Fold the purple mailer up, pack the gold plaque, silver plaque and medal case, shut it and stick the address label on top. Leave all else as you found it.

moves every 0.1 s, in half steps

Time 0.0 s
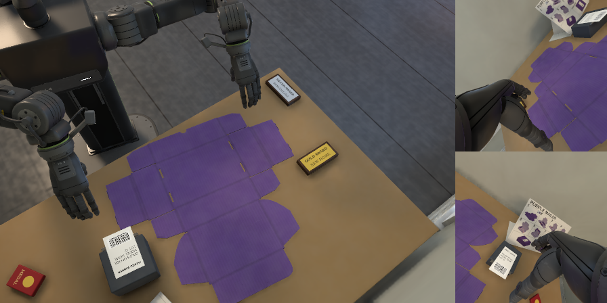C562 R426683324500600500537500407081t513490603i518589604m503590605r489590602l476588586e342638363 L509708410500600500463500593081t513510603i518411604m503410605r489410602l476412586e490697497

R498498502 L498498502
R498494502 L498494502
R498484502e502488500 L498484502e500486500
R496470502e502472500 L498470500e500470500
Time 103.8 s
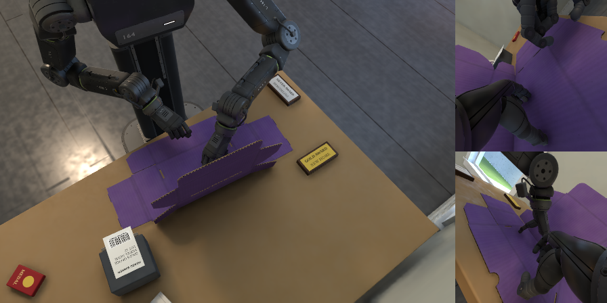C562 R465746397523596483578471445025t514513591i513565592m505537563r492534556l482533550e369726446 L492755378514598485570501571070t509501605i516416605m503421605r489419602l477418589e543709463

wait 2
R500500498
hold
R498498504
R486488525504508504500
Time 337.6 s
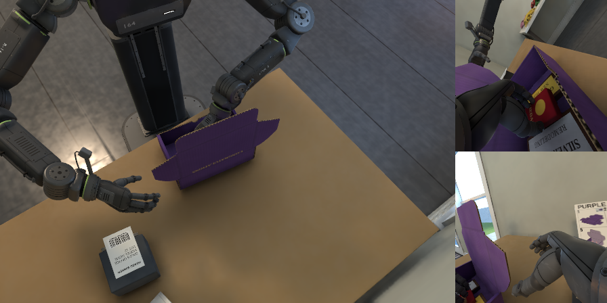C562 R450714338569557545565479427070t513498605i518580605m503581605r489581602l477581590e351683386 L485747388507596473580511558035t512485604i518437605m503437605r489436602l477434592e551695466

R546522465542510501500
R558518478540512504500
R565516486538512508500 Li501498501
R563512494534512508500
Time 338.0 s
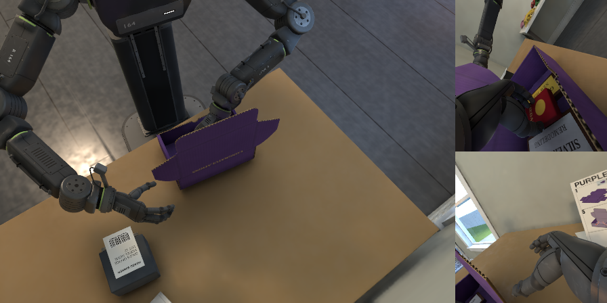C562 R460717334570547553561499421070t513498605i518580605m503581605r489581602l477581590e361685380 L485747388506596473580511558035t512485604i518437605m503437605r489436602l477434592e551695466

R533508512524508505500
R502502534 Lt503500501
R481496547500502500500
R477494551494500498500 Lt503500501
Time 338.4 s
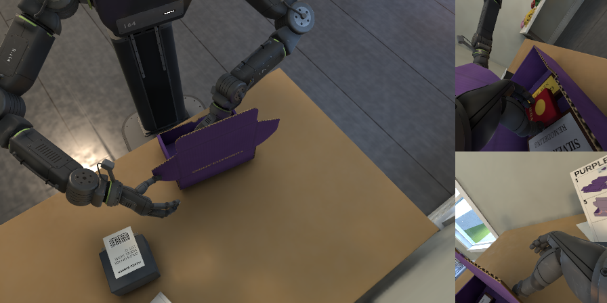C562 R461717339571545554558506419070t513498605i518580605m503581605r489581602l477581590e361684380 L485747388506596472580511558035t512484605i518437605m503437605r489436602l477434592e551695466

R479494549490500495500
R483494547490500495500e463492520
R490496533e475492512
Re488494505
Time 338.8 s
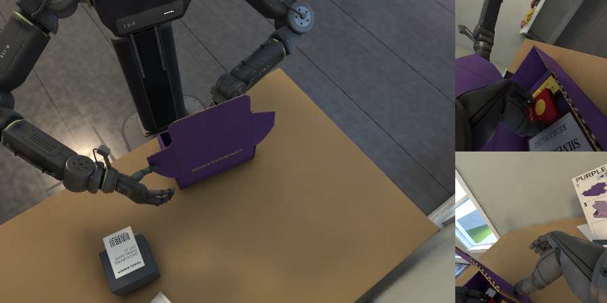C562 R458716346572546552558500418067t512501605i518580605m503581605r489581602l477581590e354682383 L485746388506596473580511558035t512484605i518437605m503437605r489436602l477434592e551695466

Rt501497499
R500500504t501496499
Rt502495499
hold
R499500510494500496500t502494499
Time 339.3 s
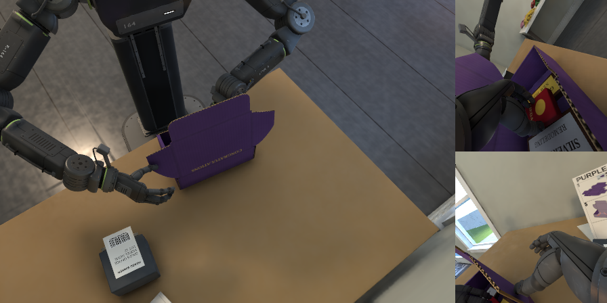C562 R458716346572546552558500419067t512501605i518580605m503581605r489581602l477581590e353682384 L485746388506596473580511558035t513484605i518437605m503437605r489436602l477434592e551695466

R496500526483500491500t502494499 Lt503501500
R493500542473500486500t502493499
R493500552467500484500
R493500546473500486500t502495500
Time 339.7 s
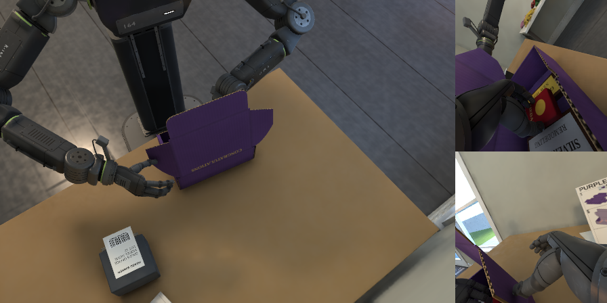C562 R457716351575547546558486420069t512498604i518580605m503581605r489581602l477581589e349685388 L485747388506596473581511558035t513485604i518437605m503437605r489436602l477434592e551695466

R496502528482500493500
Rt502494499
R500502504
Rt501496499
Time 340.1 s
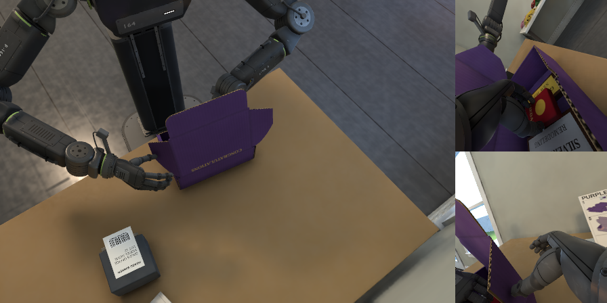C562 R457717355577548542557478421071t514497605i518580605m503581605r489581602l477581589e347687391 L485747388506596472580512558035t513485604i518437605m503437605r489436602l477434592e551695466

Rt500496499
Rt500497499
R502500502
R505502512498496498500t500498499
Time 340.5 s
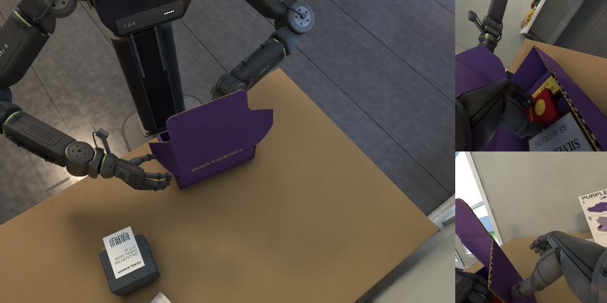C562 R457717355577548542557478421071t514497604i518580605m503581605r489581602l477581589e347687391 L485747388506596472580512558035t513485604i518437605m503437605r489436602l477434592e551695466

R511502523494492498500t499498500
R514504531492490498500
R518506533492488500500 Lt503501501
R530504530502484504500
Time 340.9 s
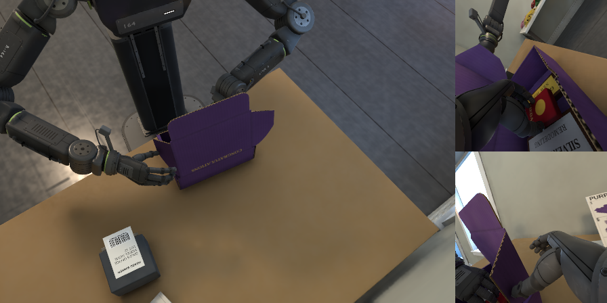C562 R459717359575549545561474425072t512496604i518580605m503581605r489581602l477581589e348689391 L485747388506596472580512558035t513485604i518437605m503437605r489436602l477434592e551695466

R544500527511478511500t500499500
R553498519515478513500e547478451
R549496513515480513500t501501500e549480453
R534496506509488509500
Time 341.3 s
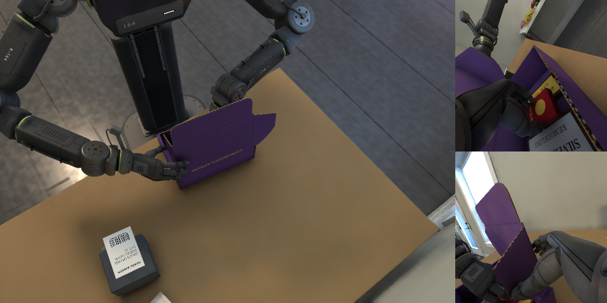C562 R466717363565549557572483432073t511495604i518580605m503581605r489581602l477581589e355687385 L485747388506596473580511558036t513485605i518437605m503437605r489436602l477434592e551695466

Rt502502500
Rt502503500
R502500500
Rt503503501
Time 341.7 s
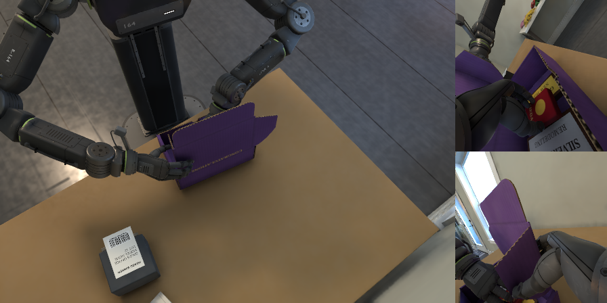C562 R468717363563550560574486434071t512497604i518580605m503581605r489581602l477581589e357686383 L485746388506596472580511558035t513485605i518437605m503437605r489436602l477434592e551695466

hold
hold
Rt502503501 Lt504500500
hold
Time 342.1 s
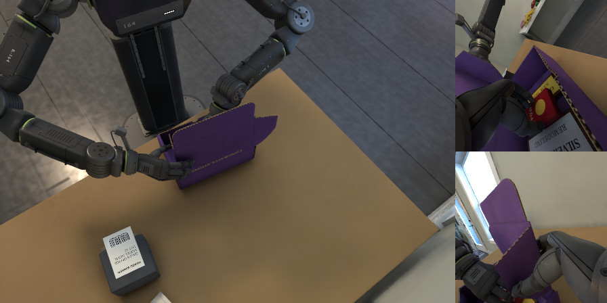C562 R468717363563550560574486434071t513497604i518580605m503581605r489581602l477581589e357687383 L485747388506596472580511558035t513485605i518437605m503437605r489436602l477434592e551695466

R500500502t500501500i500495500m500495500r500495500l500495502
R498500504t500499500
R498500506502500502500i500495500m500495500r500495500l500495502 Li500499500
R502500506504500502500i500495500m500495500r500495500l500495501 Lt503501501
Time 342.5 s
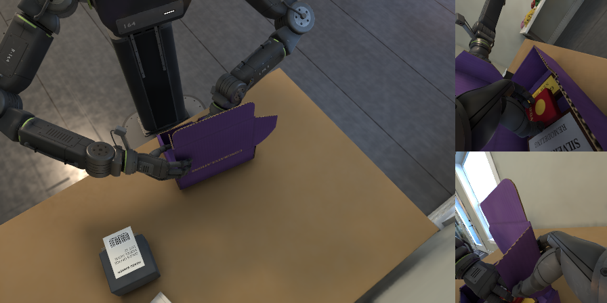C562 R468717364563550560574487434066t512497604i518575605m503576605r490577602l477576591e357686383 L485747388506596472581512558035t513484604i518437605m503437605r489436602l477434592e551695466

R504498504508500502500i500495500m500495500r500495500l500495500
R508498504508500504500i499500500m500495500r500495500
R512498503510502505500i500501500m500495500r500495500l499497500
R516498501508506504500m500495500r500495500l499495500
